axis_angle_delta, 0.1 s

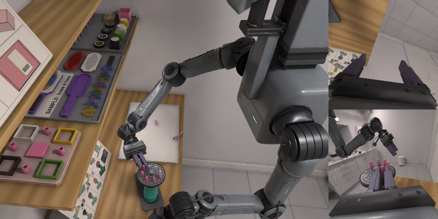R 487 7 215, -32 95 0, 95 32 0, 13. L 478 301 204, 47 6 -88, -2 100 6, 94. Base. Camera 515 698 1175, -11 -73 -67, -99 12 4

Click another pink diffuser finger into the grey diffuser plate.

right position: 0.0 0.0 -0.1; rotation: 0.94 0.34 0.00 0.5; gripper: 2.3
left position: 0.0 0.0 0.0
base: 0.0 0.0 0.0
